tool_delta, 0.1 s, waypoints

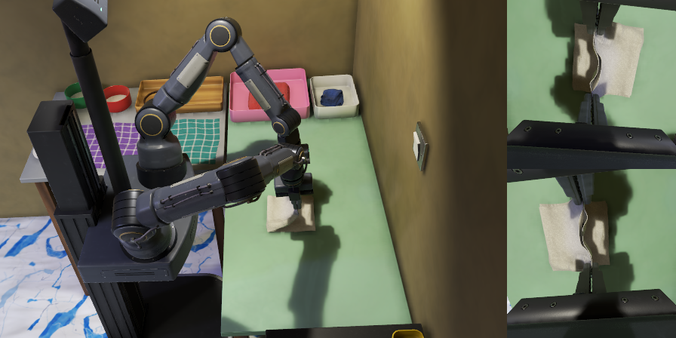R 60 1270 1192, 10 99 10, 99 -10 -2, 2. L 59 1270 1305, 10 99 -8, -99 10 2, 2. Base. Camera 1368, -4 68 73, 100 6 0

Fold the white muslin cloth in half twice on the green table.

R498505507509500501498 L499494507490500499498 B500500500
